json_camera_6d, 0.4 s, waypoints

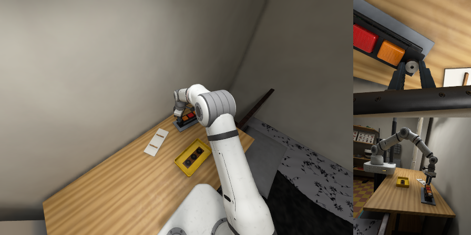R 25 12 865, 0 65 76, -38 71 -60, 25. Base. Head 45 50. Camera 1633, 0 -64 -77
{"arm": {"position": [0.025, 0.012, 0.865], "rotation": [0.924, 0.289, -0.250, -0.382, 0.706, -0.597], "gripper": 0.025}, "base": [0.000, 0.000, 0.000], "head": [0.783, 0.871]}

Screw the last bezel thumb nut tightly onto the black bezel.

{"arm": {"position": [0.025, 0.012, 0.866], "rotation": [0.277, 0.732, -0.622, -0.961, 0.215, -0.176], "gripper": 0.019}, "base": [0.000, 0.000, 0.000], "head": [0.773, 0.868]}
